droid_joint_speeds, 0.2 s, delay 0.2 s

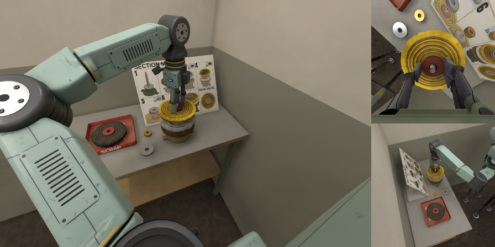R joints -29 117 76 97 62 100 -117, 650 -206 998, 0 1 -100, 68 -73 0, 48. Torso joints 580. Camera 230 -37 1315, 66 -32 -68, -44 -90 0

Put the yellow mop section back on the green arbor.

[0.00, -0.01, 0.01, 0.01, 0.01, -0.01, 0.00, 0.68, 0.000]
